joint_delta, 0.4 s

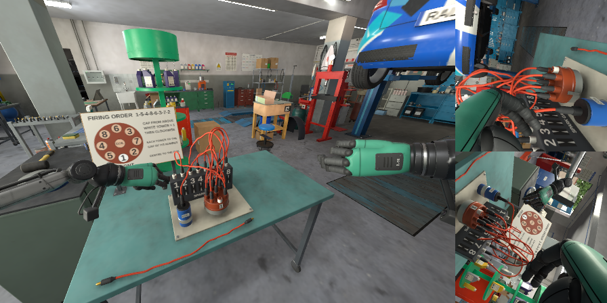R joints 41 106 -34 123 -17 28 34, 482 -274 1186, 93 15 -33, -18 98 -5, 24, tips 15 27 124, 23 66 126, 6 67 125, -10 40 66, -21 39 60. L joints 79 73 -79 101 113 -33 -79, 569 250 1026, 62 -3 -78, -15 98 -16, 23, tips 15 -28 124, 24 -66 125, 6 -66 125, -10 -40 66, -22 -39 59. Torso joints 297. Base. Head 0 22. Camera 124 0 1384, 90 0 -44, 0 -100 0

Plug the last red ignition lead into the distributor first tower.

R500501501500500501501501t500500500r500500499l500500500 L590476424574291464934501t500499500i500500500m500499500l500500500 B500500500
